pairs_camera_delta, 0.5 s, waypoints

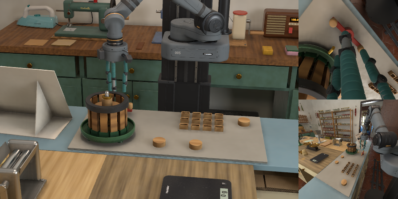R -136 -39 2053, 0 92 40, 14 -39 91, 53. Camera 894, 1 -92 -40

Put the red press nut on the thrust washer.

position x=+2 y=+35 z=+27
